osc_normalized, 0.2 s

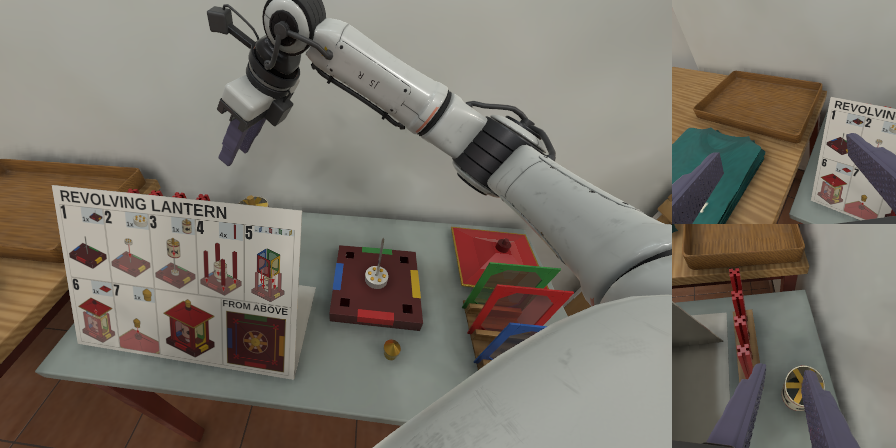R 650 -125 275, 48 34 -81, 58 -82 0, 38. L 470 333 411, 83 -17 -53, -18 -98 4, 128. Base. Head -30 44. Camera 141 -42 551, 62 -36 -69, -51 -86 0

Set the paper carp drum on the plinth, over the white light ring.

[0.095, -0.067, -0.251, 0.000, 0.000, 0.000, 0.41, 0.000, 0.000, 0.000, 0.000, 0.000, 0.000, -1.00, 0.000, 0.000, 0.000, 0.000, 0.000]
